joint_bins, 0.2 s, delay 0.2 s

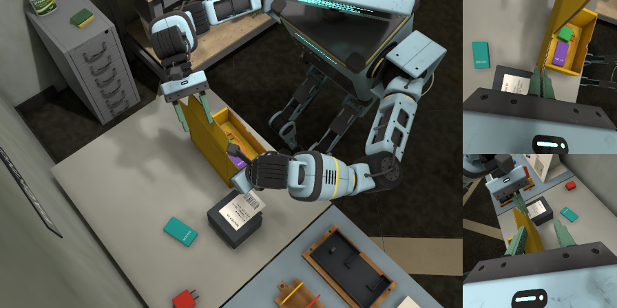R joints 120 17 -54 70 -86 76 -20, 639 5 283, 23 74 -63, 95 -30 0, 54. L joints 116 29 -59 69 -80 96 -47, 619 147 173, -1 -51 -86, -100 0 1, 2. Torso joints 356. Base. Camera 931 468 1116, -31 -36 -88, -75 66 0

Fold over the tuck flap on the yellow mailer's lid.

126 129 124 137 129 134 128 126 128 128 128 128 128 128 128 0 128 128 128 128
